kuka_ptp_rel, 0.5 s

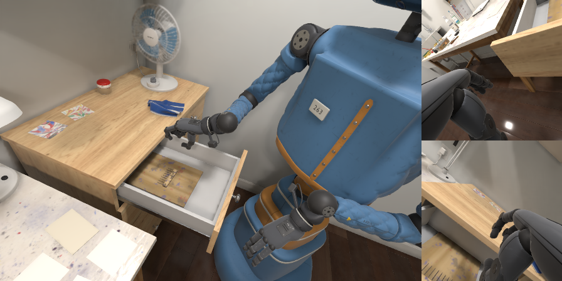R joints 15 27 -37 113 -30 -93 76, 492 -287 835, 28 -24 -93, 69 -62 37, 22, tips 17 20 108, 26 73 109, 6 44 75, -13 40 66. L joints -13 13 -30 122 -18 -69 34, 337 133 739, 0 0 -100, -100 0 0, 96, tips 17 13 122, 29 -106 123, 6 -107 125, -18 -107 121. Torso joints 376. Camera 702 289 1366, -41 -66 -63, -90 41 16

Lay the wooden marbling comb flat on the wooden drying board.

R: PTP_REL {A1 -0.53, A2 1.78, A3 0.10, A4 3.75, A5 -0.63, A6 -0.31, A7 -1.86}
R: GRIP(22.6)
